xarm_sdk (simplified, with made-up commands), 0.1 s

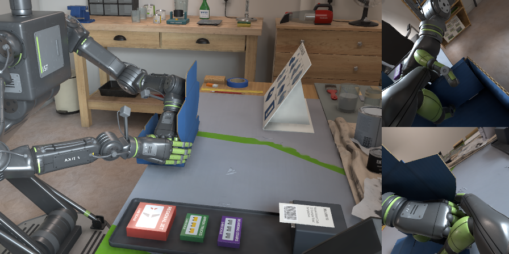R 513 -89 798, 16 94 -29, 98 -19 -9, 96, tips 15 -21 118, 21 114 119, 4 115 121, -12 115 117, -28 112 97. L 493 -92 752, 0 0 -100, 8 100 0, 35, tips 16 -23 124, 21 -72 125, 4 -72 125, -13 -69 122, -28 -71 109. Base. Camera 768 -1213 1324, -15 91 -38, 99 17 0
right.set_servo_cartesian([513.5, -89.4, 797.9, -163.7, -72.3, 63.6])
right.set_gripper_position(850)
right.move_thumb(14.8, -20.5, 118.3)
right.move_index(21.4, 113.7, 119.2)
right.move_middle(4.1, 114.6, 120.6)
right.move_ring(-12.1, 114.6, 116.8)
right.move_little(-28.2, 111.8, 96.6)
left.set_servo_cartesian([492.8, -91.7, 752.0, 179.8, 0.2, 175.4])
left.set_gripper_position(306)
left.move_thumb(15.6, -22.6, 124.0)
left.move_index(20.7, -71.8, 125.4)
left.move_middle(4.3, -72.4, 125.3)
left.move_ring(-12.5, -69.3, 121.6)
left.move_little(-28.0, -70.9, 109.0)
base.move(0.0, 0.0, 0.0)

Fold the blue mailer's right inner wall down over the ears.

right.set_servo_cartesian([513.3, -89.0, 797.7, -164.0, -72.3, 64.0])
right.move_thumb(14.7, -20.6, 118.2)
right.move_index(21.0, 113.1, 120.2)
right.move_middle(4.2, 114.8, 120.2)
left.set_servo_cartesian([493.4, -94.5, 752.8, 180.0, 0.4, 175.2])
left.set_gripper_position(203)
left.move_thumb(15.6, -31.6, 122.0)
left.move_index(20.7, -66.8, 124.4)
left.move_middle(4.3, -69.4, 124.3)
left.move_ring(-12.5, -66.3, 121.6)
left.move_little(-28.0, -68.9, 109.0)
